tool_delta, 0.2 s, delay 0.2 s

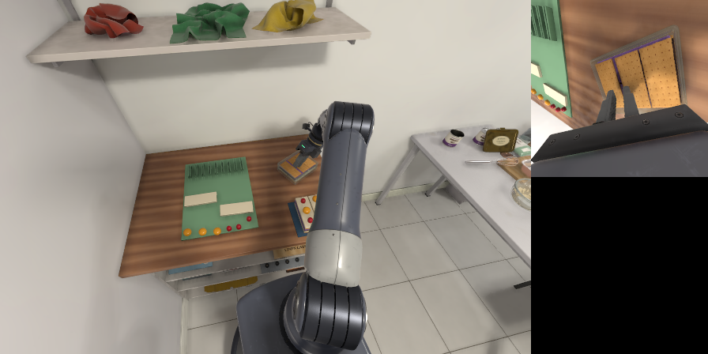R 137 683 645, -43 89 -13, 69 42 59, 16. Base. Head -16 50. Camera 741, 0 77 64, 100 0 0

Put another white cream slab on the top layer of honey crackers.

R501492495499499497500 B500500500 E500500
